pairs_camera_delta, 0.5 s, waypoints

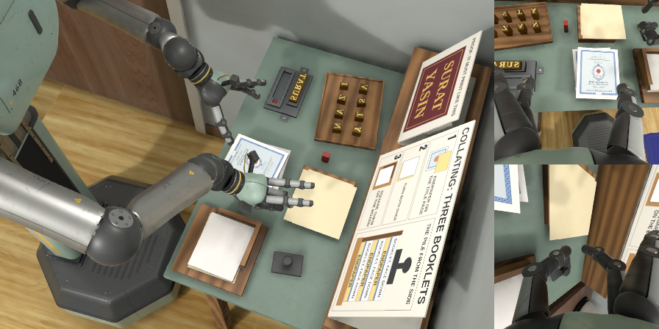R 88 100 1410, 76 37 54, 64 -27 -72, 15, tips 0 -18 145, 23 101 131, 0 15 147, -23 102 130. L -12 -124 1487, 63 59 51, -45 81 -38, 126, tips 0 76 145, 23 -102 129, 0 -74 147, -23 -102 129. Base. Camera 1413, -4 -44 -90

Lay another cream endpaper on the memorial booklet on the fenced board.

R: position x=-6 y=+22 z=+61 grip=+1 thumb thumb_x=+0 thumb_y=+0 thumb_z=+0 index index_x=+0 index_y=+2 index_z=-2 middle middle_x=+0 middle_y=+0 middle_z=+0 ring ring_x=+0 ring_y=+2 ring_z=-1 | L: position x=+0 y=+0 z=+0 thumb thumb_x=+0 thumb_y=+0 thumb_z=+0 index index_x=+0 index_y=+0 index_z=+1 middle middle_x=+0 middle_y=+0 middle_z=+0 ring ring_x=+0 ring_y=+0 ring_z=+1 | base forward=+0 left=+0 turn_left=+0.0
